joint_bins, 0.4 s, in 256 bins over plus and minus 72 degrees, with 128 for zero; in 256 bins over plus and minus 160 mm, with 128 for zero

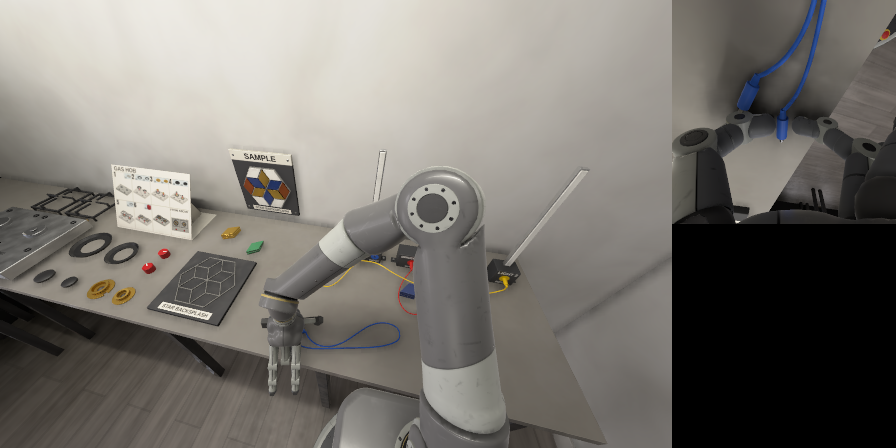R joints -11 35 55 128 -58 42 -105, 268 371 3, -2 7 -100, -97 -24 0, 17, tips 0 -21 157, 30 125 157, 0 19 159, -30 124 157. Torso joints 756. Base. Camera 22 173 752, 73 14 -66, 19 -98 0

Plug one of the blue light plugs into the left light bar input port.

128 128 128 128 128 128 128 13 128 130 128 128 128 128 128 124 128 128 128 128 128 128 128 128
